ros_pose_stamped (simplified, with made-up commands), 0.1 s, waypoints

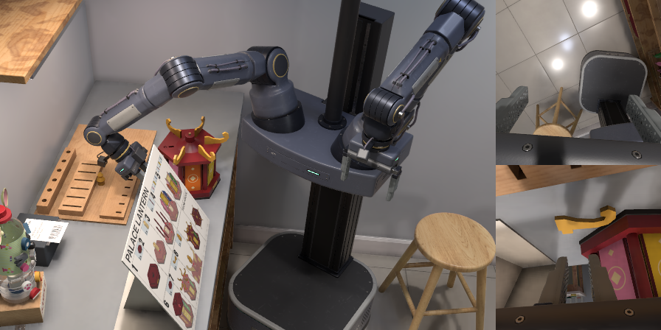R 435 -319 64, -30 65 -70, -91 -41 1, 22. L 344 284 310, 0 0 -100, 0 -100 0, 110. Base. Camera 1508 696 1292, -66 -43 -62, -58 82 5
right_pose: {position: {x: 0.4354, y: -0.3191, z: 0.0642}, orientation: {x: -0.774, y: 0.501, z: 0.327, w: 0.208}}
right_gripper: {position: 0.0221}
left_pose: {position: {x: 0.3436, y: 0.2841, z: 0.3095}, orientation: {x: 1.000, y: 0.000, z: -0.001, w: 0.000}}
left_gripper: {position: 0.1100}
base: {forward: 0.0000, left: 0.0000, turn_left: 0.000}

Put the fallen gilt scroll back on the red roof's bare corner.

right_pose: {position: {x: 0.4355, y: -0.3188, z: 0.0295}, orientation: {x: -0.775, y: 0.502, z: 0.323, w: 0.207}}
left_pose: {position: {x: 0.3437, y: 0.2845, z: 0.3096}, orientation: {x: 1.000, y: 0.000, z: -0.001, w: 0.000}}
base: {forward: 0.0002, left: 0.0002, turn_left: 0.000}
